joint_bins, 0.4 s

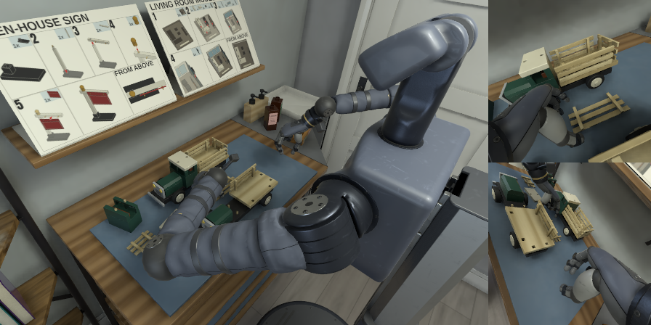R joints 52 81 -69 127 66 -44 16, 430 -270 150, 0 0 -100, 82 57 0, 27, tips 15 26 125, 24 67 126, 7 68 126, -10 41 66, -21 40 59. L joints 55 30 -83 97 25 -54 89, 557 12 51, 1 -37 -93, -100 -2 0, 50, tips 15 -3 125, 15 -91 126, 6 -43 74, -10 -40 66, -21 -39 59. Torso joints 798. Base. Camera -21 541 820, 49 -60 -63, -75 -66 5

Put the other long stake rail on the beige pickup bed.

128 128 128 128 128 128 128 72 128 128 128 128 128 128 128 128 128 128 128 128 128 128 128 121 120 127 116 120 134 129 126 128 125 128 128 131 128 128 128 128 128 128 128 128 128 128 128 128 128 128
